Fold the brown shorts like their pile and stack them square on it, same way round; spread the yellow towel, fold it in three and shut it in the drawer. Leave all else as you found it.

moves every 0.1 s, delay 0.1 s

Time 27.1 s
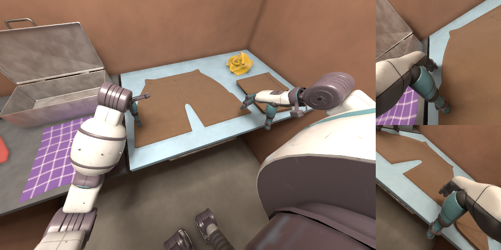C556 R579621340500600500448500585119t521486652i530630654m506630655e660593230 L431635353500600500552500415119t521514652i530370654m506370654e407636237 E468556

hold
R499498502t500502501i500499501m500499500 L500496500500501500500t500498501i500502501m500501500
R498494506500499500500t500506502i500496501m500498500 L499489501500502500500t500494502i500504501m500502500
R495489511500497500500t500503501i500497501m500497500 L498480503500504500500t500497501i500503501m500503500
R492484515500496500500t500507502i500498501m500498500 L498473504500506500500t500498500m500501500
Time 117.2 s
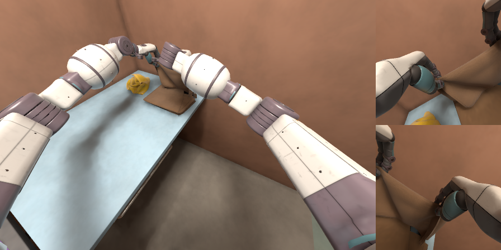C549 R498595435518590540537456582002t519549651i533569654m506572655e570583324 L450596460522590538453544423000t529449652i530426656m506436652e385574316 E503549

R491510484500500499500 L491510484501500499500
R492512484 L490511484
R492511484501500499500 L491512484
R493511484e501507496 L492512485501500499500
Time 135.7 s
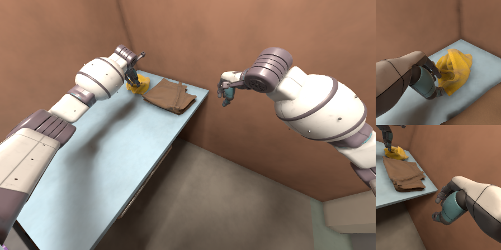C549 R541594366498598518489482598031t522532654i530584655m506583654e638591280 L412621445512598517580500440030t522467653i530416655m506417655e386586312 E503549

Li500501500
L501502501
L501503502500499500500t500499500i500502500m500501500
L500505504500498500500
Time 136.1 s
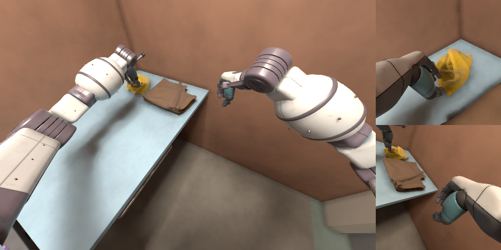C549 R541594366498598518489482598031t522532654i530584655m506583654e638591280 L412621445512598516581500441030t521467653i530417655m506417655e387586312 E503549

L500506506500498500500t500498500i500502500m500502500
L499509506500497500500t500497499i500503499
L500510505501497500500t500498500m500502500
L500511504501497500500t500498499i500503499
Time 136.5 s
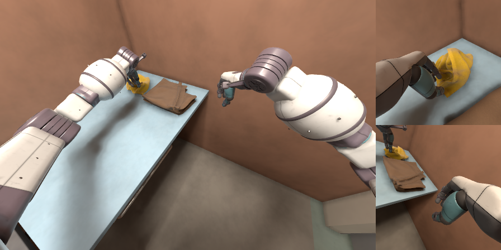C549 R541594366498598518489482598031t522532654i530584655m506583654e638591280 L411624447512598517583500444025t522465653i530420655m506419655e389586313 E503549

L500511503500497500500t500494499i500504499m500502499
L500511502t499500500i500499500m500501500e504500502
L500511501500498500500t500497500i500501500m500502500e502500500
L500511500t500502501i500498501m500499500
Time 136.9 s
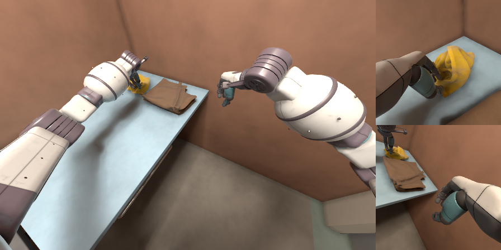C549 R541594366498598518489482598031t522532654i530584655m506583654e638591280 L411629448511598517584500446020t521462653i530422654m506421654e391587314 E503549

L501512500500499500500m500499500
L502512499m500499500
L503510499t500501500i500499500
L504509498
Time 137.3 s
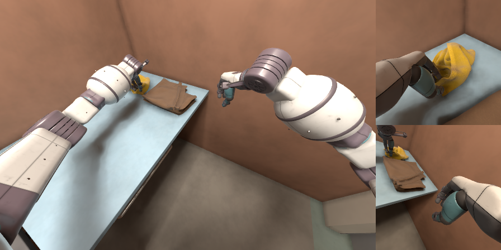C549 R541594366498598518489482598031t522532654i530584655m506583654e638591280 L412634448511598518585500447022t522463653i530421655m506420654e392589314 E503549

L505507498
L505506497
L503504498t500499500i500502500m500502500
Lt500497500m500501500
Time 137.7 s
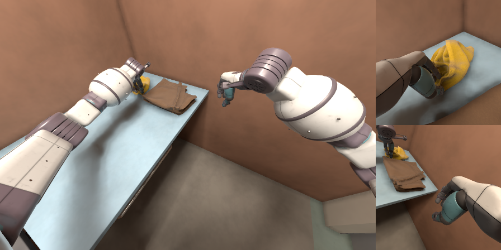C549 R541594366498598518489482598031t522532654i530584655m506583654e638591280 L414636447511598518585500448023t521463653i530420655m506420654e393591314 E503549

Lt501489497i500507498m500503499
L499500501t502478494i499513496m500507498
Lt503470489i499519493m500510496
L499500501t503472488i499518493m500511496
